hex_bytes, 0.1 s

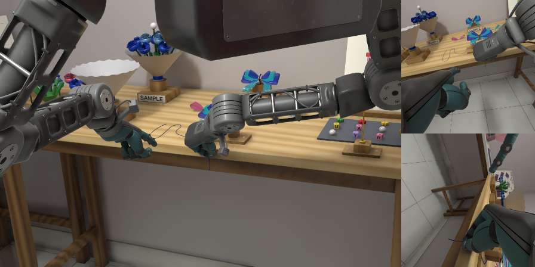R -11 557 1366, 26 75 61, -92 1 38, 0, tips 15 42 125, 17 51 126, 7 44 71, -10 40 63. L -159 516 1195, 28 95 -11, -13 -8 -99, 0, tips 30 -82 89, 28 -147 93, 5 -41 64, -10 -38 59. Base. Camera 1348, -2 34 94, 100 6 0

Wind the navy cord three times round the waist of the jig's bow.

800800800800800800FED800800800800800800800800800800800800800800800800800800FEA800800800800800800800800800800800800800800800
